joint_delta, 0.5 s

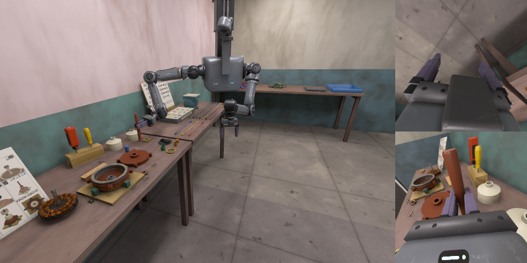R joints 7 89 -72 110 73 -56 -109, 388 -656 951, 67 -72 -18, -73 -68 0, 20. L joints 24 -10 -41 89 21 -115 26, 462 -44 875, 0 0 -100, 7 -100 0, 94. Torso joints 414. Base. Camera 1576 -337 1374, -92 7 -38, 8 100 -3

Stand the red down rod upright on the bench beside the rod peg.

R494455497455507517496480 B500500500
